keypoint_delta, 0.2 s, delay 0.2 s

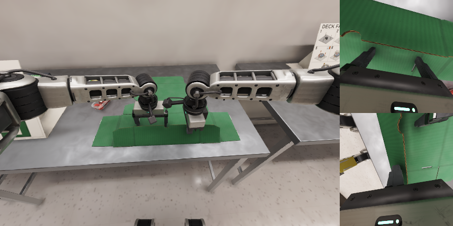R 75 418 288, 0 100 0, -10 0 99, 0. L -78 464 353, 0 100 2, -100 0 -3, 109. Base. Head 0 48. Camera 479, 0 74 67, 100 0 0

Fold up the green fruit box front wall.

R508483469506499498491499503 L501518497490496497499503495 B500500500
